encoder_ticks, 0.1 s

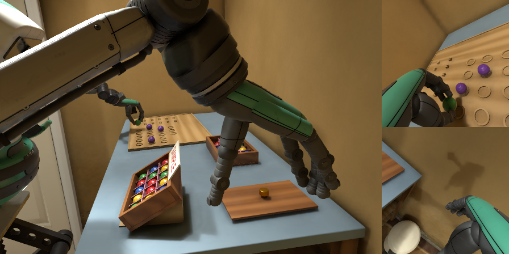R joints 114 82 -76 108 -97 81 -154, 519 -377 216, 0 0 -100, 100 0 0, 96, tips 15 -12 123, 21 106 124, 4 106 125, -13 107 122, -28 104 102. L joints 91 119 -87 109 62 -37 42, 402 647 62, 20 12 -97, -80 -55 -24, 21, tips 15 -28 124, 24 -63 126, 6 -64 126, -10 -40 61, -21 -39 55. Torso joints 172. Base. Camera 379 -637 377, 21 94 -28, 97 -23 -5
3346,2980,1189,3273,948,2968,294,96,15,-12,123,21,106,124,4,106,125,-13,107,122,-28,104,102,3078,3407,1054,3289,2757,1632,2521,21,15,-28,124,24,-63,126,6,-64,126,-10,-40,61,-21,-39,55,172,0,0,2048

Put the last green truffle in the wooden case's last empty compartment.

3347,2978,1189,3271,948,2969,294,96,15,-12,123,21,106,124,4,106,125,-13,107,122,-28,104,102,3097,3365,1096,3333,2685,1507,2645,6,15,-35,123,24,-59,125,6,-60,124,-10,-40,59,-21,-39,54,171,0,0,2048
